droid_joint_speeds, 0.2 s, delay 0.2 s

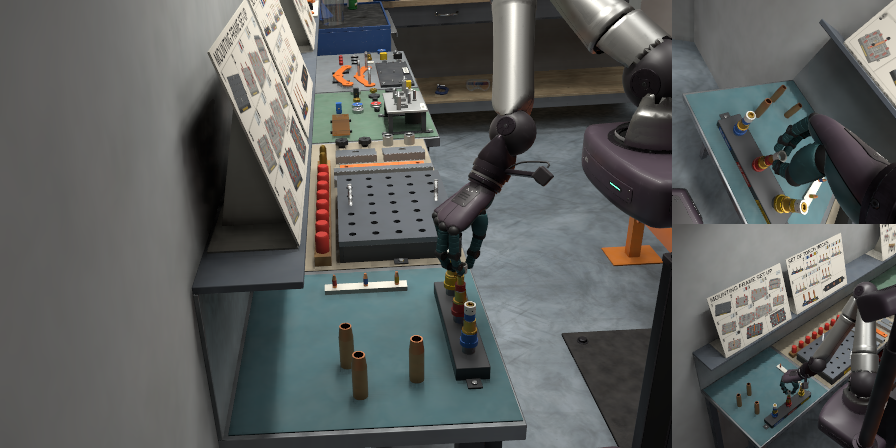R joints 52 56 47 139 16 -30 -71, 387 41 141, 0 0 -100, 90 44 0, 10, tips 16 33 124, 24 57 125, 6 59 126, -10 43 56, -22 42 51. Torso joints 878. Base. Camera 650 1075 753, -5 -89 -45, -100 8 -6

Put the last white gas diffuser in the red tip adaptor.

[0.00, 0.00, 0.00, 0.00, 0.00, 0.00, -0.01, 1.00, 0.000, 0.000, 0.000, 0.000, 0.000, 0.000, 0.000, 0.000, 0.000, 0.000, 0.000, 0.000, 0.000, 0.000, 0.000, 0.000, 0.000, 0.000, 0.00]
